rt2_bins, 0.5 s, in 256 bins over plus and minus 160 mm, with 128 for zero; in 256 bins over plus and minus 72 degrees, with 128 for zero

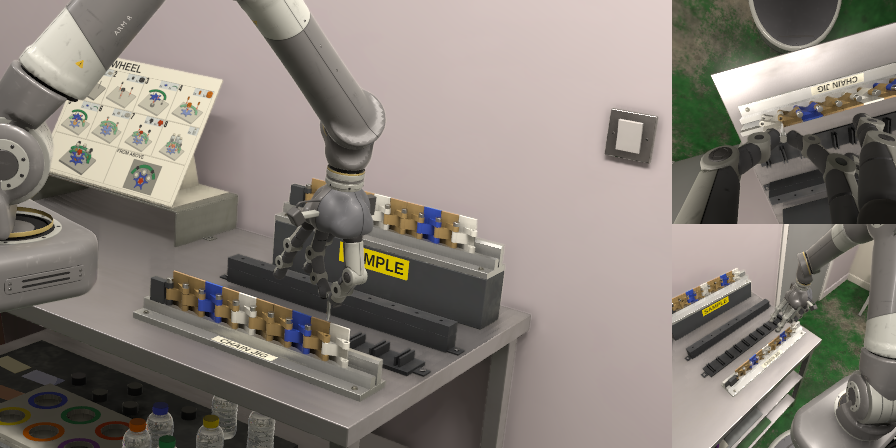R 536 -154 155, 1 8 -100, 8 99 8, 6, tips 0 -17 176, 30 98 176, 0 13 178, -30 98 175. Base. Camera -623 -1369 775, 66 69 -29, 74 -67 8

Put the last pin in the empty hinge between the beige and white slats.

0 128 128 120 126 129 127 255 128 128 128 128 128 128 128 128 128 128 128 128 128 128 128
